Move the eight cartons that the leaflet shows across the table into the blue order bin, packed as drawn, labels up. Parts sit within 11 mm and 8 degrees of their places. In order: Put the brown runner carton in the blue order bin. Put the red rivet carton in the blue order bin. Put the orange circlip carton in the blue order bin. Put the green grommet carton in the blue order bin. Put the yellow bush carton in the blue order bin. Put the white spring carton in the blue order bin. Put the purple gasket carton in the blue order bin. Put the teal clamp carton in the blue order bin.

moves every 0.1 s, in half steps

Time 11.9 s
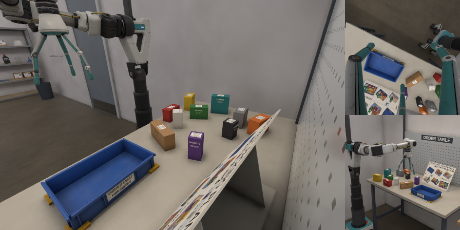C524 R404526401500600500565500576175t500404700i583548700m417548700e336459458

R499498504
R507502505t500506500i495497500m505497500
R521510507500502500500t500512500i490494500m510494500
R543522510500506500500t500512500i490494500m510494500
R565536512500508500500t500511500i491495500m509495500
R587548515500510500500t500511500i490495500m510495500
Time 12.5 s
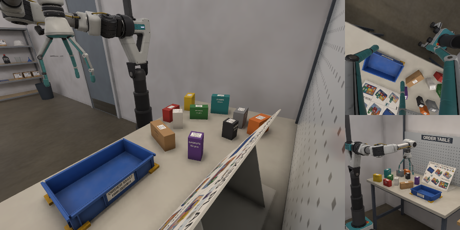C524 R409529402500600500567500574152t500418700i572541700m428541700e338461455

R604560520500512500500t500511500i490495500m510495500
R618566522500514500500t500511500i491495500m509495500
R622572524500514500500t500511500i491494500m509494500
R624572522498514500500t500511500i491494500m509494500
R624572524498514500500t500509500i491494500m509494500
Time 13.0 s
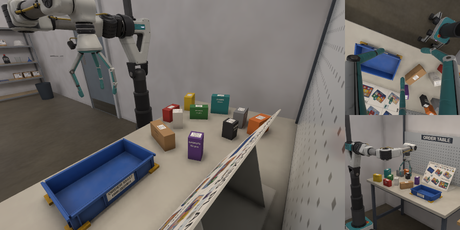C524 R431543405499600500573500568117t500436700i557532700m443532700e351471442

R624572524498516500500t500509500i489494500m511494500
R624570524500516500500t500501500i499500500m501500500
R622572524500516500500t500505500i494497500m506497500
R622572524500514500500t500499500i502501500m498501500
R622572524498514498500e600562466
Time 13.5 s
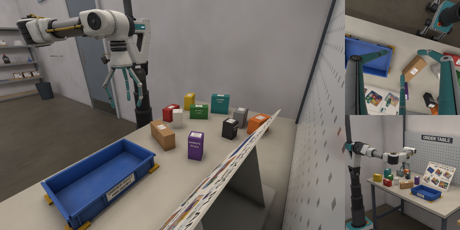C524 R456557409499600500580501560098t500444700i548528700m452528700e371486431

R622572524498514498500e605558471
R622572524498514498500
R620574524498514500500t500499500
R612572523498514500500
R600566521498512500500
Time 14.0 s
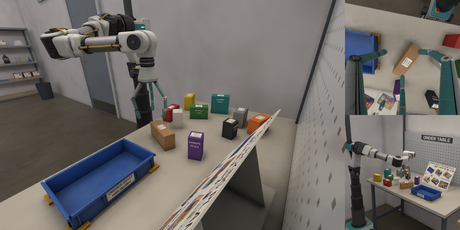C524 R480573413499600500586501552103t500442700i550529700m450529700e393498426

R578556518500510500500
R557544512500508498500
R533530509
R517516507
R505506505
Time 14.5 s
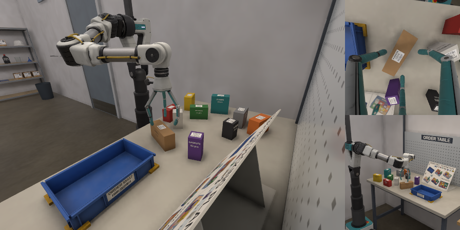C524 R491582415499600500588500547103t500442700i550529700m450529700e404504427

hold
R500498502498500500500
hold
hold
R501506504
R501518504
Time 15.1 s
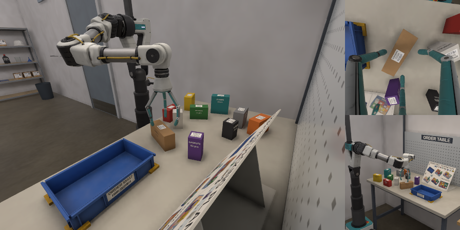C524 R492582415500600500588500547103t500442700i550529700m450529700e404504427

R501530504
R502536502
R500534502
R500526502
R499516504
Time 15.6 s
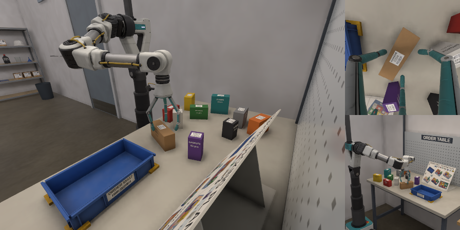C524 R492589415499600500588501547103t500442700i550529700m450529700e405507428

hold
hold
hold
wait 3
R499494504
hold
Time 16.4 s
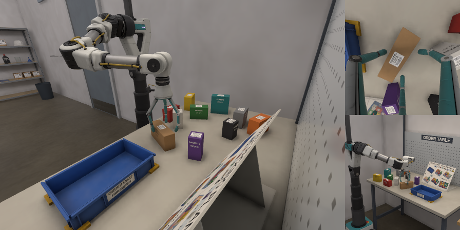C524 R492590416500600500588501547103t500442700i550529700m450529700e405507428

hold
R499496504
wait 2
Rt500514500i483490500m517490500
Ri485491501m515491501
Ri486492501m515492501
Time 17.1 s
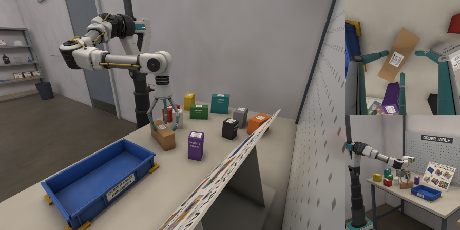C524 R492590416499600500588501547079t500450700i538522700m462522700e404507428

Rt500509499i487493500m513493500
Rt500509499i487493500m513493500
Rt500511498i487493499m513492499
R501496504i488491499m512491499
Rt500511498i488490498m512490498
